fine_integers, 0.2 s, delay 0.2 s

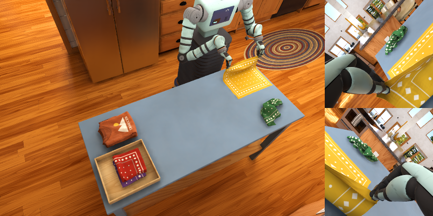R 410 -110 964, 30 3 -95, 95 8 30, 0, tips 9 40 104, 15 40 105, 3 44 108. L 417 183 963, 29 -4 -96, -95 9 -30, 0, tips 13 -35 106, 15 -42 105, 6 -41 107. Base. Camera 1220 -1092 2098, -50 27 -82, 45 89 3
41048,-10996,96393,19777,21484,3385,0,930,4036,10412,1523,4011,10467,283,4363,10797,41652,18272,96272,-19636,21696,-3344,0,1343,-3463,10591,1453,-4222,10526,615,-4069,10690,0,0,0

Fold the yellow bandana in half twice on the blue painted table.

43936,-10999,97714,21227,21693,1747,0,1467,5539,9821,1650,2998,10034,411,3310,10286,44599,18240,97597,-21016,21937,-1656,0,1444,-5438,9865,1616,-3010,10051,415,-3306,10275,7,-2,-2
